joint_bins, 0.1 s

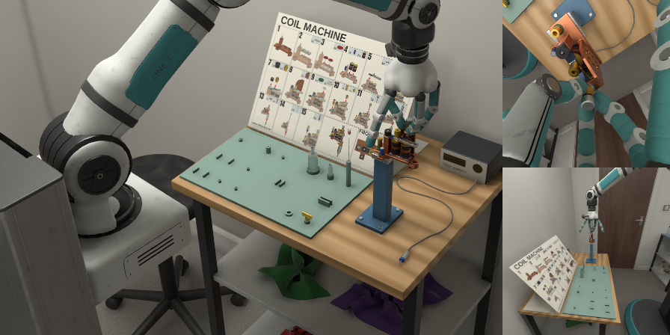R joints 15 42 78 -1 60 70, 674 -167 265, 0 -1 -100, 9 -100 1, 9, tips 0 -13 147, 96 -31 142, 7 12 147, -6 10 147, -89 -29 146. Torso joints 789. Base. Camera -444 -944 1162, 54 60 -59, 71 -70 -6

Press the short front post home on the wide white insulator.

128 128 128 128 128 128 25 128 125 128 129 128 127 131 131 128 126 130 128 126 127 127 128 128 128 128
